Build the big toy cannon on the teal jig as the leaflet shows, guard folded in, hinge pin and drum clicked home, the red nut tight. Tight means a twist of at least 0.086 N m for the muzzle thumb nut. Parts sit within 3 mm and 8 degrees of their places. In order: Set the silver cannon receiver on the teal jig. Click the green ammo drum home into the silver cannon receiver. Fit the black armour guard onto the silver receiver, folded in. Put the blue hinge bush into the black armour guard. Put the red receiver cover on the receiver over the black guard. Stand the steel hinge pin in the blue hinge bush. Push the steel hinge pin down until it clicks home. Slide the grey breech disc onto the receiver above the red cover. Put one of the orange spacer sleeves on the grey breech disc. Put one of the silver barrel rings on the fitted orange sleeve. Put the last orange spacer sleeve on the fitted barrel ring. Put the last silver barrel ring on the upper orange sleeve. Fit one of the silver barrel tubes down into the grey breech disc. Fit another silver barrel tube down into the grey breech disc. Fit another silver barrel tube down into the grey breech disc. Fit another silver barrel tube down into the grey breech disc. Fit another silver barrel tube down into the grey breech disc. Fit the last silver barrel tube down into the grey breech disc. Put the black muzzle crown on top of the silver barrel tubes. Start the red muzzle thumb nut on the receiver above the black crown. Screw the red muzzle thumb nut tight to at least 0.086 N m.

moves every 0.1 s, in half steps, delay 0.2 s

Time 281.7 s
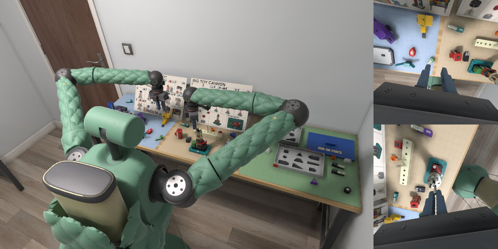C539 R492721520500600500507500400005e594654447 L443714562500600500586500449027e317645557

R499508498
R499508498
R499508498
R499508498
R499508498
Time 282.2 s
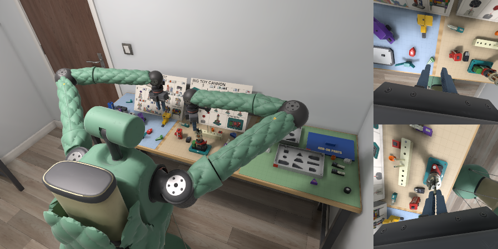C539 R492724520500600500507500400005e595656448 L443714562500600500586500449027e317645557

R499508498
R499508498
R499508498
R499508498
hold
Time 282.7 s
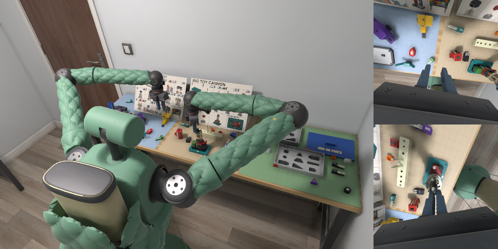C539 R493727520500600500507500400005e595657448 L443714562500600500586500449027e317645557

hold
hold
R499498498500500500510
R499498498500500500509
hold
hold
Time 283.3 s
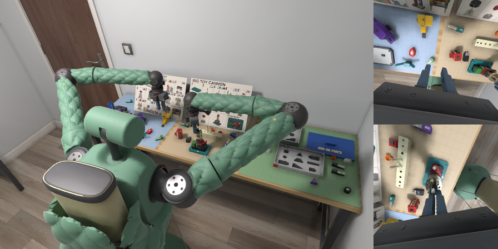C539 R493729520500600500507500400005e595658449 L443714562500600500586500449027e317645557

R497492499
R497476499
R500458500e496484497
R507442505500496500500e497478490
R515444517500490500500e499488494
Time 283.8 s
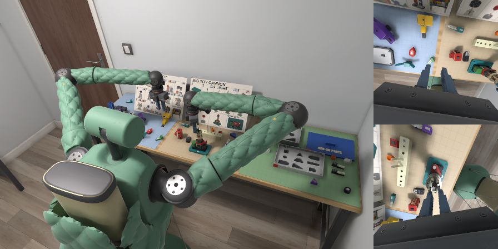C539 R492726520500600500507500400014e595657448 L443714562500600500586500449027e317645557

R533468539500478500500e504508500
R550498558500470500504e507524505
R556528566500466500500e510540511
R555544564500466500506e506544517
R556550561502466499500e505544518
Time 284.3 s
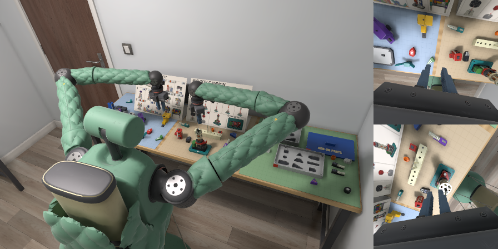C539 R501719530500600500524500403014e595655446 L443714562500600500586500449027e317645557

R552548559502468499500e503540519
R547548552502472499500e498538523
R537550542502478499500e499534521
R522546525502486499500
R510532511502494499500
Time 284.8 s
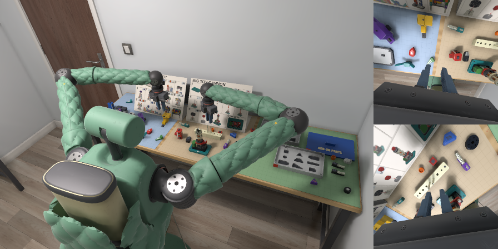C539 R516733546500600500552500414020e597665449 L443714562500600500586500449027e317645557

R501516502500498500500
hold
hold
R497510499502500499500
R497524499
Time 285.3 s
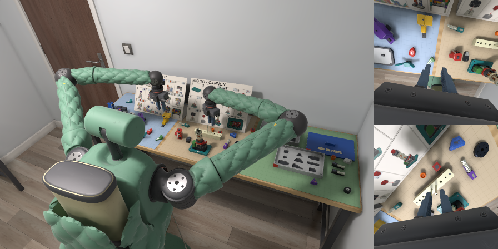C539 R518739548500600500556500417020e597670450 L443714562500600500586500449027e317645557

R499528498
R499524498
R499514498
hold
hold
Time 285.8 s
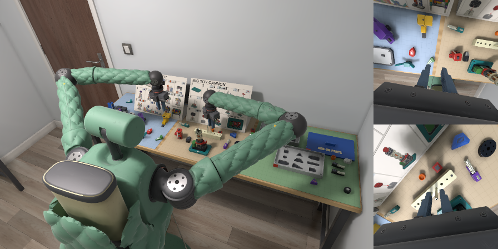C539 R518745548500600500556500417020e598673451 L443714562500600500586500449027e317645557

R499496498500500500480
hold
hold
hold
R497494499
R497480499
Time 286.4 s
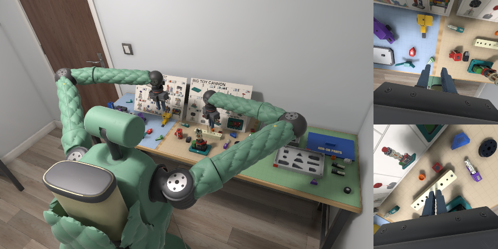C539 R518745548500600500556500417005e598673451 L443714562500600500586500449027e317645557

R498462496e494486505
R497442495502498499500e494474501
R492428488500494500500e493470499
R481416476500486500500
R471414461499476498500
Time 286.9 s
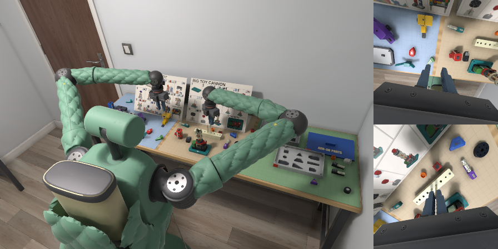C539 R518736548500600501557501418005e597669450 L443714562500600500586500449027e317645557

R465416453500470500500
R462420448500468500500e495474494
R462422448498468501500e493470495
R459420447498466501500e491468496
R459428447499468498500
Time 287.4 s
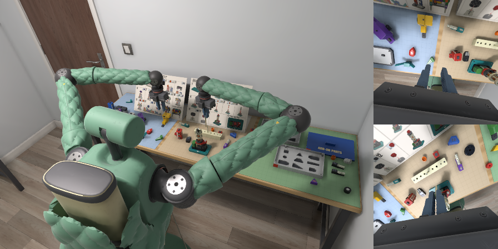C539 R509714537501600501575500434005e597661446 L443714562500600500586500449027e317645557

R461440450500470500500
R475486464498478501500
R487534480498488501500
R495548494e504522512
R499538498
